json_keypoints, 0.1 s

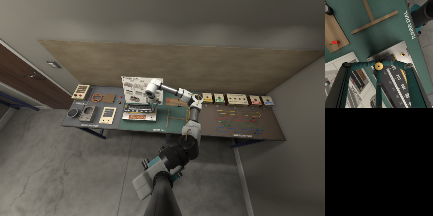R 504 -260 116, 0 0 -100, 8 100 0, 24, tips 0 -19 199, 16 10 199, -16 9 199. Base. Head -35 62. Camera 35 -46 1079, 38 -26 -89, -57 -82 0
{"arm": {"points": [503.2, -260.2, 235.7, 501.9, -281.8, 115.6, 505.3, -237.7, 115.8], "thumb": [0.0, -18.7, 198.8], "index": [15.5, 10.0, 199.3], "middle": [-16.1, 8.9, 199.3]}, "base": [0.0, 0.0, 0.000], "head": [-0.606, 1.084]}

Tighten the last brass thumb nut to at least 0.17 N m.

{"arm": {"points": [503.2, -260.2, 235.4, 516.2, -277.8, 115.3, 489.9, -241.3, 115.5], "thumb": [0.0, -18.6, 198.7], "index": [15.8, 9.3, 199.2], "middle": [-16.6, 9.7, 199.4]}, "base": [-0.1, 0.0, 0.000], "head": [-0.603, 1.085]}
